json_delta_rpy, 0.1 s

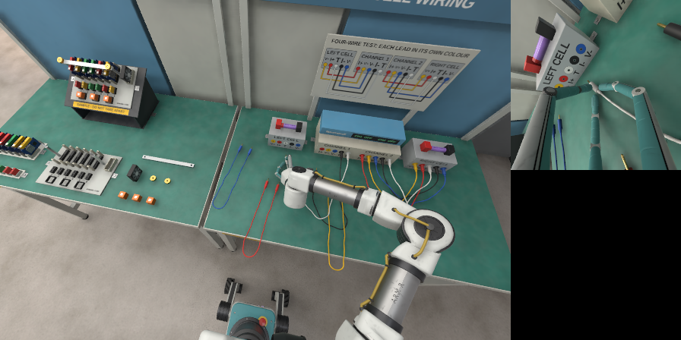R 768 -32 14, 80 14 -59, -58 -10 -81, 16, tips 0 -15 200, 13 6 199, -13 6 199. Base. Camera 230 7 889, 47 10 -88, 20 -98 0

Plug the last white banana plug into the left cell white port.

{"arm": {"grip": 0.07, "thumb": {"thumb_x": 0.0, "thumb_y": 5.2, "thumb_z": -0.1}, "index": {"index_x": -4.0, "index_y": -2.8, "index_z": 0.1}, "middle": {"middle_x": 4.1, "middle_y": -2.7, "middle_z": 0.1}}}
